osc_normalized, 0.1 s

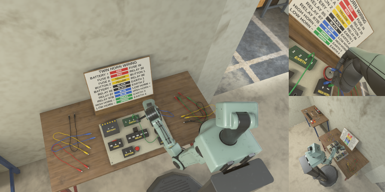R 550 100 148, 5 -22 -98, 99 -10 7, 0, tips 23 43 128, 25 65 131, 9 54 76, -14 52 68. Base. Camera -202 447 1574, 52 -21 -83, -34 -94 3

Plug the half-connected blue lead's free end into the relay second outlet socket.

[-0.083, 0.095, -0.020, -0.090, -0.003, 0.022, 1.00, 0.000, 0.000, 0.000, 0.000, 0.000, 0.000, 0.000, 0.000, 0.000, 0.000, 0.000, 0.000, 0.000, 0.000, 0.000]
